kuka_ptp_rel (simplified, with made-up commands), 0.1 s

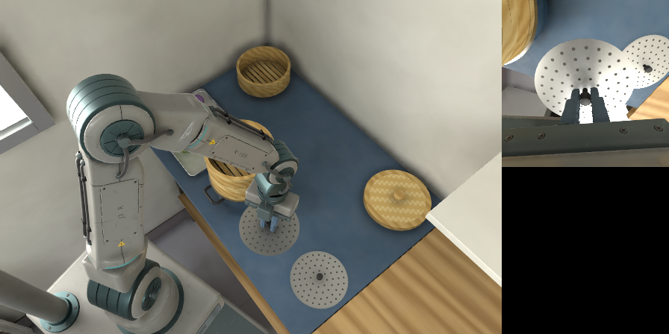R joints -15 18 -38 130 7 45 -38, 364 -126 145, -20 -4 -98, 18 -98 0, 15. Torso joints 541. Camera 67 -350 1042, 38 34 -86, 59 -81 -5

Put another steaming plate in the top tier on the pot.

PTP_REL {A1 -1.08, A2 -2.99, A3 -0.68, A4 -1.35, A5 -2.34, A6 3.74, A7 1.92}
GRIP(0.0)
